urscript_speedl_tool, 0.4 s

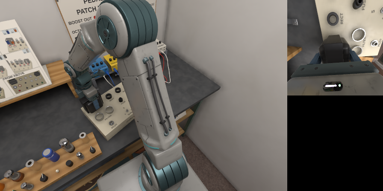R -260 563 438, 0 100 -1, 71 0 -70, 76. Base. Head -30 50. Camera 666, 0 76 65, 100 0 0

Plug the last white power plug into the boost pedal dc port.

speedl(in_tool([0.018, -0.073, -0.001, 0.00, 0.00, 0.21]), a=5)
rq_move(102)
set_base([0.001, 0.000, -0.001])
set_head([0.00, 0.00])
